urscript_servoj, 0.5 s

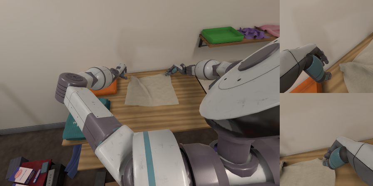R joints 108 17 -132 41 38 18 136, 1035 -79 814, 11 78 -62, 99 -14 0, 0, tips 22 50 154, 30 63 155, 11 61 155. L joints 118 40 -127 68 -22 -9 133, 1011 318 880, 44 -11 -89, -86 21 -46, 34, tips 22 -31 153, 30 -85 154, 6 -86 154. Torso joints 454. Base. Camera -30 212 1660, 71 -1 -71, -8 -99 -6
servoj([1.8766, 0.3038, -2.2964, 0.7203, 0.6675, 0.3139, 2.3779]) # right
rq_move(255) # right
set_thumb([0.022, 0.050, 0.154]) # right
set_index([0.030, 0.063, 0.155]) # right
set_middle([0.011, 0.061, 0.155]) # right
servoj([2.0573, 0.7025, -2.2188, 1.1812, -0.3927, -0.1627, 2.3299]) # left
rq_move(181) # left
set_thumb([0.022, -0.031, 0.153]) # left
set_index([0.030, -0.085, 0.154]) # left
set_middle([0.006, -0.086, 0.154]) # left
set_torso([0.454])
set_base([0.000, 0.000, 0.0000])

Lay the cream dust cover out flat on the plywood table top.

servoj([1.8781, 0.3034, -2.2987, 0.7218, 0.6677, 0.3123, 2.3810]) # right
set_thumb([0.026, 0.089, 0.134]) # right
set_index([0.028, 0.035, 0.141]) # right
set_middle([0.007, 0.048, 0.147]) # right
servoj([2.1291, 0.6791, -2.3265, 1.1997, -0.3150, -0.1467, 2.3308]) # left
rq_move(182) # left
set_index([0.030, -0.086, 0.154]) # left
